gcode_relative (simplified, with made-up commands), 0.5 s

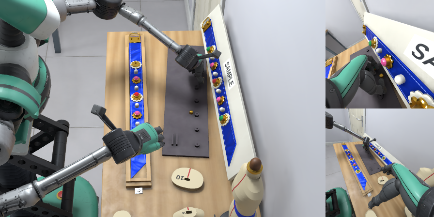R 392 -242 276, -21 37 -91, 80 60 6, 96, tips 15 -12 123, 21 106 124, 4 106 125, -13 107 122, -28 104 102. L 653 299 19, 27 -4 -96, -13 -99 0, 19, tips 17 -23 107, 17 -71 108, 7 -44 74, -10 -41 66, -22 -39 59. Base. Camera 394 -1116 1305, 6 70 -71, 100 -6 2

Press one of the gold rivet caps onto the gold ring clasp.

T2 G91 G1 X-0.2 Y-0.2 Z-9.5 A0.0 B0.0 C0.0 S14.2
T2 M100 (thumb) 0.4 0.0 0.2
T2 M100 (index) 0.0 2.5 0.4
T2 M100 (middle) 0.0 -0.2 1.0
T2 M100 (ring) 0.0 1.0 0.2
